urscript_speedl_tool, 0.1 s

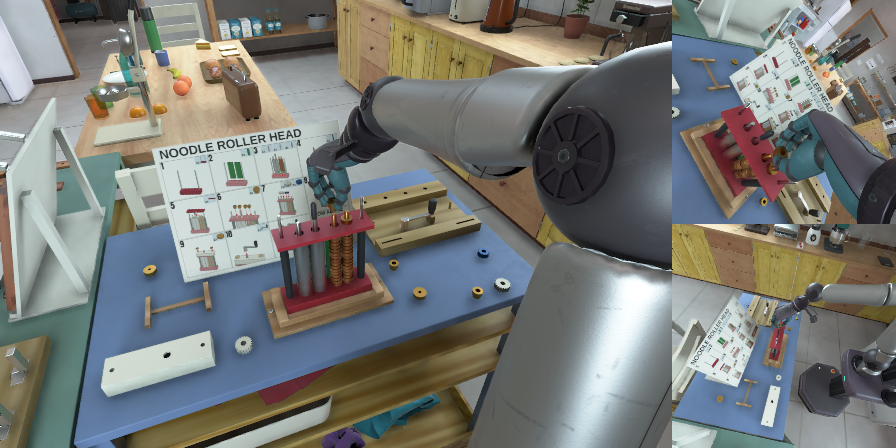R -18 396 578, 5 99 12, -73 -5 68, 13, tips 15 33 124, 22 60 126, 3 61 125, -13 56 122, -28 58 110. Base. Camera 645, -2 61 79, 100 3 0

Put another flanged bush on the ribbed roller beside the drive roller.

speedl(in_tool([-0.001, 0.000, 0.009, 0.03, 0.09, 0.00]), a=5)
rq_move(255)
set_thumb([0.000, 0.000, 0.000])
set_index([0.000, 0.000, 0.000])
set_middle([0.000, 0.000, 0.000])
set_ring([0.000, 0.000, 0.000])
set_little([0.000, 0.000, 0.000])
set_base([0.000, 0.000, 0.00])
